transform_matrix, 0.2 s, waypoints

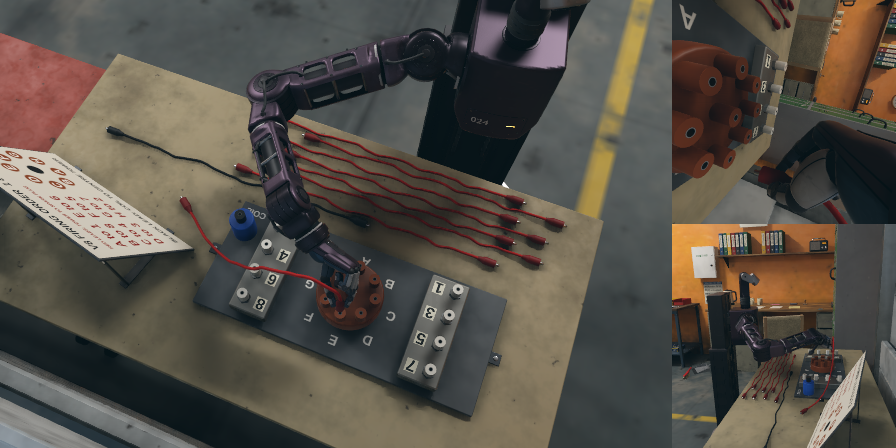R 547 -227 148, 82 15 -55, -18 98 0, 4, tips 12 27 104, 13 50 105, 6 38 52, -9 36 47, -18 35 43. Base. Camera 854 -160 1178, -40 -10 -91, -22 98 -1
matrix: -0.541 -0.178 0.822 0.547 -0.096 0.984 0.150 -0.227 -0.836 0.002 -0.549 0.148; gripper: 0.004; thumb: 0.012 0.027 0.104; index: 0.013 0.050 0.105; middle: 0.006 0.038 0.052; ring: -0.009 0.036 0.047; little: -0.018 0.035 0.043
base: 0.000 0.000 0.000

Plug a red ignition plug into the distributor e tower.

matrix: -0.542 -0.178 0.822 0.547 -0.098 0.984 0.149 -0.227 -0.835 0.000 -0.550 0.148; gripper: 0.000; thumb: 0.014 0.052 0.093; index: 0.017 0.026 0.093
